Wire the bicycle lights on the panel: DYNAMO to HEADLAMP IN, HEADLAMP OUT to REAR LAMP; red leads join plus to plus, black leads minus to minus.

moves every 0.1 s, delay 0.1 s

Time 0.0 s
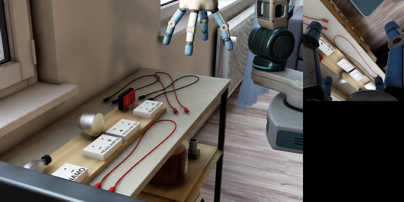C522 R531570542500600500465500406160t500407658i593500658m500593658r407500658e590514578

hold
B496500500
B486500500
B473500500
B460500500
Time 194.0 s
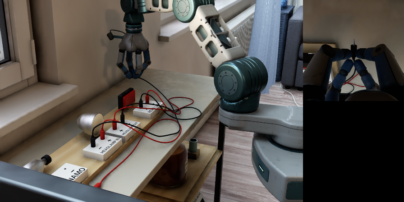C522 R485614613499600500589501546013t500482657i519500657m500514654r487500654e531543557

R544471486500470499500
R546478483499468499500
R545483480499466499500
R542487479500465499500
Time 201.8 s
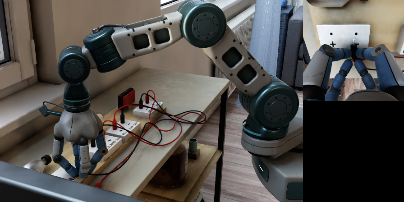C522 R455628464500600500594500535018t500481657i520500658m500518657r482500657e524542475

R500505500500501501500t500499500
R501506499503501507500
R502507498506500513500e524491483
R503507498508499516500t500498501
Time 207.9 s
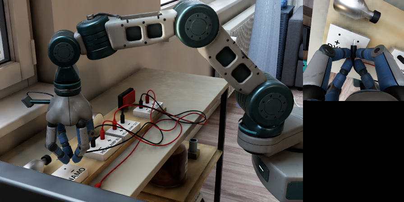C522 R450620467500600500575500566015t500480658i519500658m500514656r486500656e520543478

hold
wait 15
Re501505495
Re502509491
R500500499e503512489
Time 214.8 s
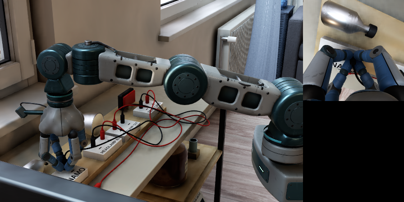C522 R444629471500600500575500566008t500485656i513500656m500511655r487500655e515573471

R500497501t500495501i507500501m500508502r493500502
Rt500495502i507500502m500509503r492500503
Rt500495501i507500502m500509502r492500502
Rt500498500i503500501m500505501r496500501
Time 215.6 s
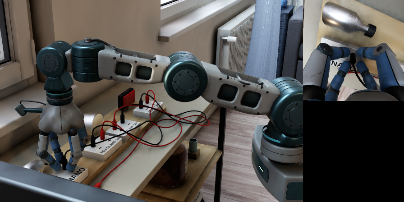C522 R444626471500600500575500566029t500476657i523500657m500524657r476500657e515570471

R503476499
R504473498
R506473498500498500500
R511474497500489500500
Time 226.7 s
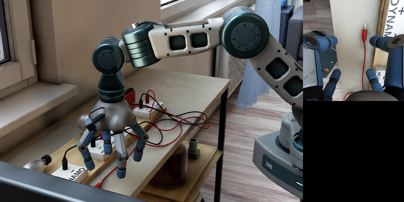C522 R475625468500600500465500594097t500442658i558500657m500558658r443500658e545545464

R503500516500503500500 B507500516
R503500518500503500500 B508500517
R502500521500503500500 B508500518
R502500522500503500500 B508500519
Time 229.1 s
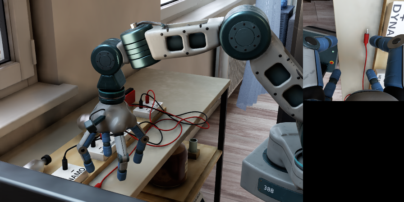C522 R475625466500600500464500593097t500442658i558500657m500558658r443500658e543542450

R500500515500503500500 B504500510
R500500513500503500500 B503500508
R500500511 B503500505
R499500509500502500500 B502500503
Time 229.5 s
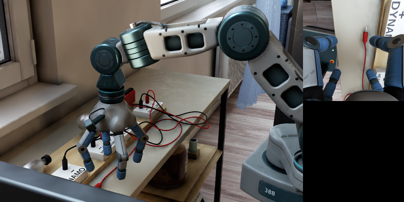C522 R474624467500600500465500594097t500442658i558500657m500558658r443500658e542542450

R499500506
R500500504
R500500503
R499500503500501500500
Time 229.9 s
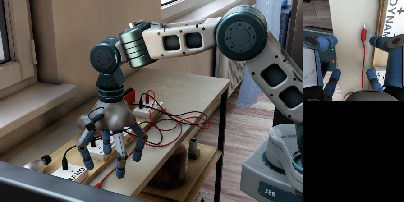C522 R474625469500600500466500594097t500442658i558500657m500558658r443500658e542543451

hold
hold
hold
R500513501
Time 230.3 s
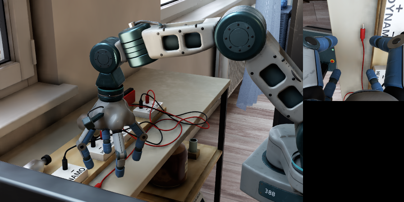C522 R474625470500600499467500594097t500442658i558500657m500558658r443500658e541543451

R501526501
R501529501
R501523500501500500500
R500516500
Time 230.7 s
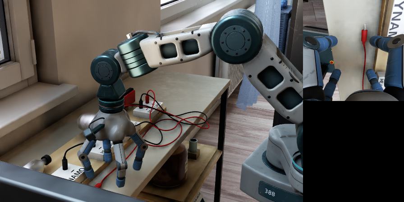C522 R474634470500600500467500594097t500442658i558500657m500558658r442500658e539546452

R500511500
R500506500
Ri499500500
R499501499t500504499i494500499m500494499r506500499
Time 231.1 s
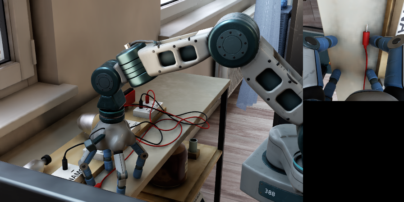C522 R474638470500600500467500594097t500442658i558500657m500558658r442500658e538547452

R498500498t500505500i495500500m500495500r505500500
R498500498m500495500
R498500498t500503500i495500500m500495500r505500500
Rt500504500
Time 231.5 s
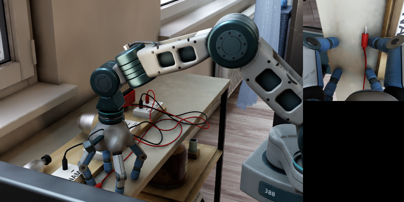C522 R473638470500600500467500594088t500447657i553500657m500553657r447500657e538547451

R498500499i496500500m500496500r505500500
R498500499t500506499i493500499m500493499r507500499
R498500498
R499500498t500505499i493500499m500493499r507500499
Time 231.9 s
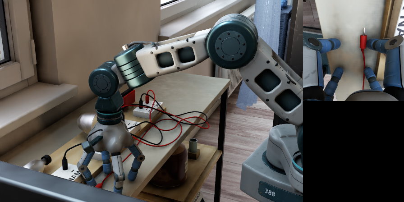C522 R473638469500600500467500594076t500452657i547500657m500547657r453500657e537547451

R499500498t500504500
R498500498t500503501i498500501m500497501r503500501
R498500498t500503501i498500501m500497501r503500501
R498500498t500503501i497500501m500497501r503500501
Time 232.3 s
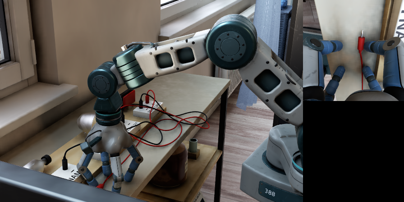C522 R472638468500600500467500594066t500457657i542500657m500542657r459500657e537547451

R498500498t500504500m500496500r504500500
R498500499t500505500i496500500m500495500r505500500
R498500499t500505500i496500500m500495500r505500500
R498500498t500505500i496500500m500495500r505500500
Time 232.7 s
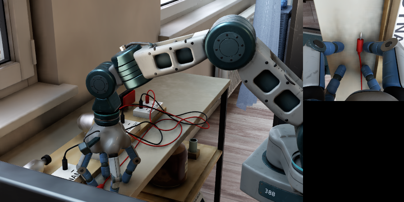C522 R471638467500600500467500594059t500461657i539500657m500539657r462500657e536547451

R498500498t500505500i496500500m500495500r505500500
R498500498t500505500i496500500m500495500r505500500
Rt500505500i496500500m500495500r505500500
R499500498t500505500i496500500m500495500r505500500
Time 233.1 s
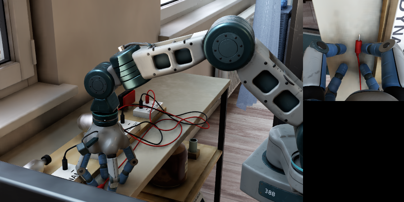C522 R470638467500600500467500594045t500468657i534500657m500532657r469500657e536548450

R498500498t500505500i495500500m500495500r505500500
R498500498t500505500m500495500r505500500
R499500498t500504500i496500500m500496500
Ri496500500m500497500
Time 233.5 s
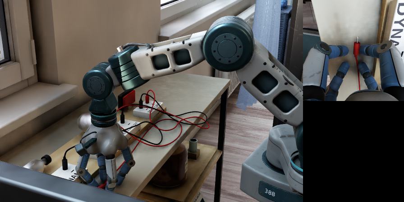C522 R470638466500600500467500594034t500474657i529500657m500526657r475500657e535548450

Ri496500500
Rt500502499i498500499m500497499r503500499
Rt500505498i495500497m500493497r507500497
Rt500500501i498500500m500500501r499500500
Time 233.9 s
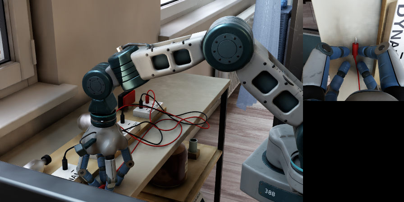C522 R470638466500600500467500594028t500476657i525500657m500524657r477500657e535548450

Rt500499501m500502501r498500501
Ri501500502
Rt500499500
R499500500500501500500
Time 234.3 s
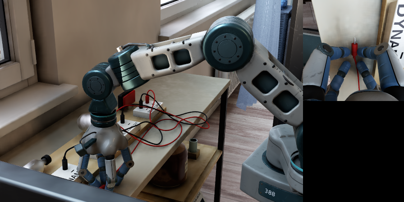C522 R470638466500600500467500594028t500477657i524500657m500524657r477500657e535548450

R499500500500503500500
R498501501500505500500
R499503501
R499506500
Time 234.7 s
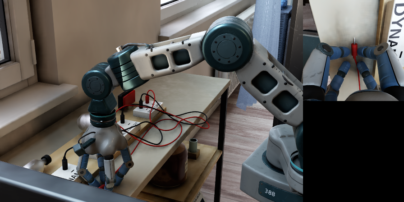C522 R469638466500600500471500596029t500476657i524500657m500524657r476500657e535548450

R500506500
Rt500504500i495500500m500495500r504500500
hold
Rt500505500r505500500
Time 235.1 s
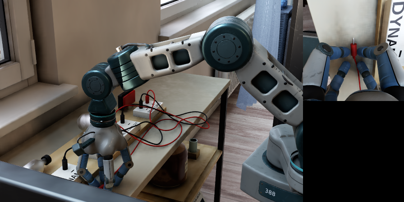C522 R469638466500600500472500596026t500478657i523500657m500523657r477500657e535548450

Rt500504500i495500500m500495500r505500500
Rt500501500i499500500m500499500r501500500
Rt500504499i494500498m500494498r505500498
Rt500505498i492500497m500493497r506500497
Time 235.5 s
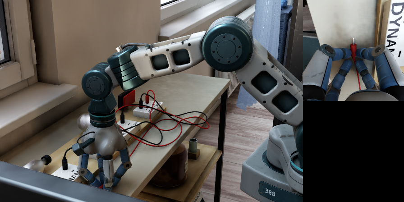C522 R469638466500600500472500596019t500481657i520500657m500519657r482500657e535548450

hold
hold
hold
R500499501
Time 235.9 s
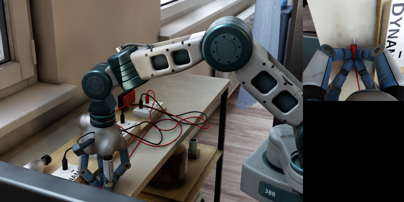C522 R469638466500600500471500596013t500481657i518500657m500513655r487500655e535548450

R500492501
R500483500
R500478498
R496480489
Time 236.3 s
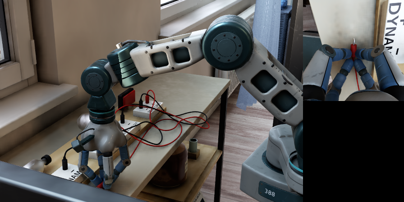C522 R469635466500600500472500596013t500481657i518500657m500513655r487500655e535547450

R491484479500501500500e499501491
R487487467500503500500e495503486
R486489459500505500500e492504483
R484492454500512500500e489505482
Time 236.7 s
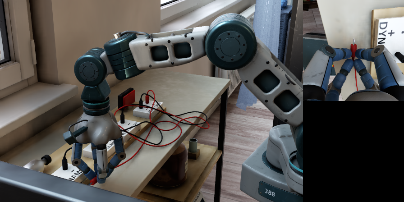C522 R465627455500600500474500597012t500482657i518500657m500513655r487500655e534547444

R484495453500520500500e489507481
R485498462499527500500e488510486
R487498473499530500500
R489500487500529501500
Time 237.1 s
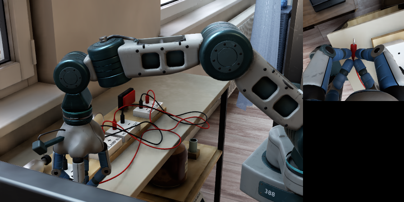C522 R459625438500600500506500600012t500482657i518500657m500513655r487500655e529550438

R490501497500527501500
R491500503500528501500
R492500508499531500500
R492500511499533500500
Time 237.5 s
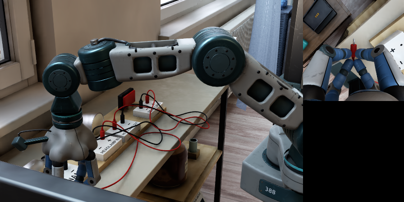C522 R454625437500600500546500589012t500482657i518500657m500513655r487500655e526551438

R493499516500533500500
R493500521500532500500e494506510
R493502526500530500500
R496502527500525500500
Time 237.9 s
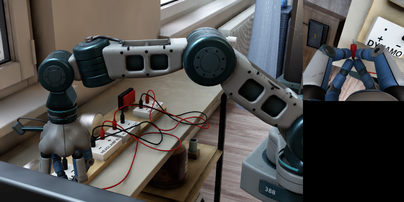C522 R451625444500600500582500557012t500482657i518500657m500513655r487500655e523553442

R498502524500519501500
R500503520500512500500
R501503517500506500500
R501502510
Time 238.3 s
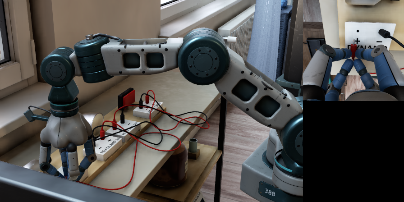C522 R451626454500600500594500535012t500482657i518500657m500513655r487500655e522553446

hold
R500500499501500500500
hold
hold
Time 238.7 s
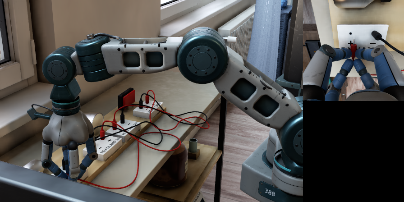C522 R451626455500600500594500534012t500482657i518500657m500513655r487500655e522553446

hold
R501502501i494500497
R502505501t500503499i495500498m500501500r499500501
R501505501t500502499i497500498m500502500r498500501
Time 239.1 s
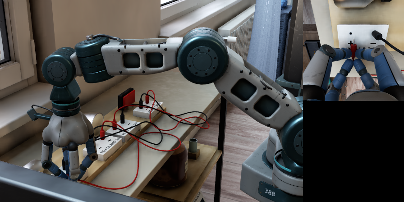C522 R451627455500600500594500534012t500481657i518500657m500513655r487500655e522553446

R500503500t500501500i499500500m500504502r496500502
R500502500t500499500i501500500m500506502r495500502
Rm500505502r495500502
R500503500m500505502
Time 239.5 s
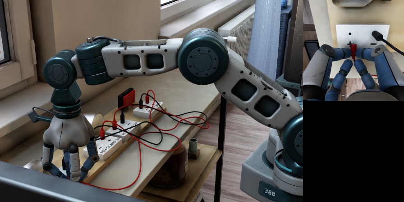C522 R451628455500600500594500534018t500480657i519500657m500517657r483500657e522553446

R500505499500500501500m500502501
R501506499503500507500
R502507498506500513500
R503507498508500516500t500500501
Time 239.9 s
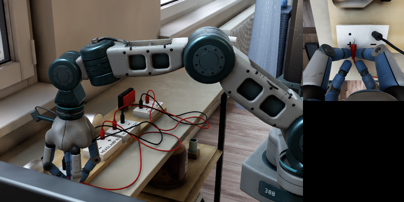C522 R451629455490599505594508534019t500481657i519500657m500519657r481500657e528551444

R502508499508500516500
R502508499508500517500i501500501
R502508500508500517500
R502508500508500517500t500499501i500500501
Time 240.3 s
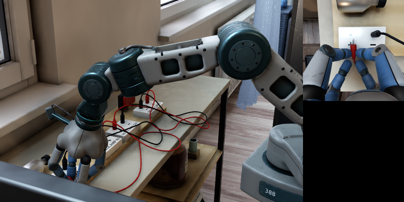C522 R452630455465592516589528537019t500481657i520500657m500519657r481500657e543548439

R501508500508500516500t500499501
R501508500509500516500e522505494
R501508500509500516500
R502508500508500517500
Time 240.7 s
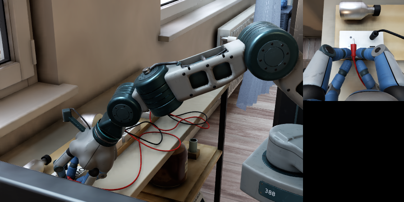C522 R452631455443578526580544541020t500480658i520500658m500519657r481500657e553549437

R501507500508500516500i498500500
R501505500505500509500
Ri498500499
Rt500502499i497500499
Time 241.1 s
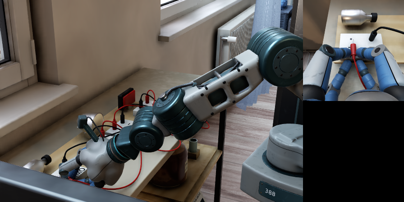C522 R452632455432567531572553545021t500480659i521500659m500519657r481500657e556551436

Ri497500498
hold
Ri496500498
R500502501t500502498
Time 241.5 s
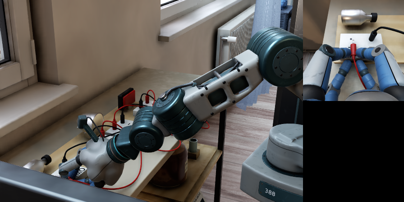C522 R452632455433567531573553544021t500480658i520500658m500519657r481500657e556551436

R501501500t500503499m500499500r501500500
R502501500t500506498i493500497m500494498r505500498
R503500499500500500500t500506498i491500496m500493497r507500497
hold
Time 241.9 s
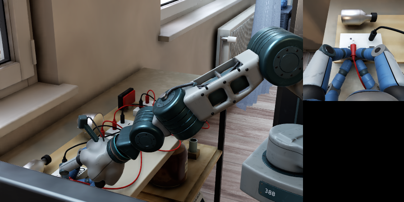C522 R452631455432567531573553544015t500481658i519500657m500515656r484500656e556550436

R501500500i493500497r503500499
R500496500t500504498i495500498m500501500r499500500
R500492500499500498500
R498486501496500492500
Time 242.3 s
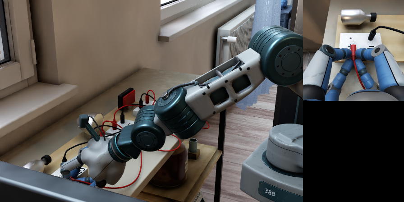C522 R453630455433568531573552544013t500482657i519500657m500514655r486500655e557549436

R496483503494499486500
R494485504492498483500
R493489505492497482500
R491492506492497482500
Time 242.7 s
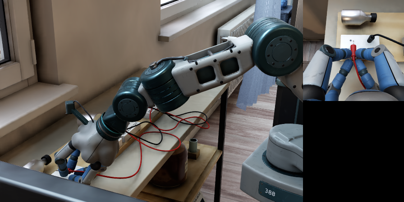C522 R451625456450584522582539542014t500482657i519500658m500515655r485500655e551546438

R489493507492498482500t500504498i493500497m500498499r502500499
R489493507492498482500t500505498
R490494507493498482500i492500497m500497499r503500499
R491494507493498482500
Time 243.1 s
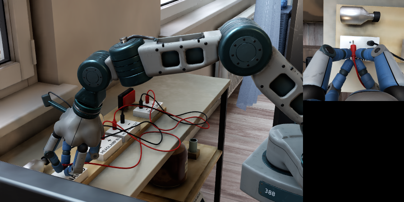C522 R448622458472595511589521541012t500482657i519500657m500513655r487500654e536548442

R491495506492498482500m500499500r501500500
R492496505492498482500
R495497504494498484500
R497498503496499490500e478511512
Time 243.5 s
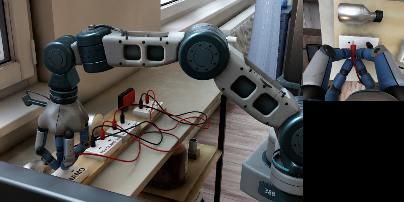C522 R446620460497600502591502542012t500482657i518500658m500513655r487500655e519552448

hold
hold
R500500500
R500501498499500498500
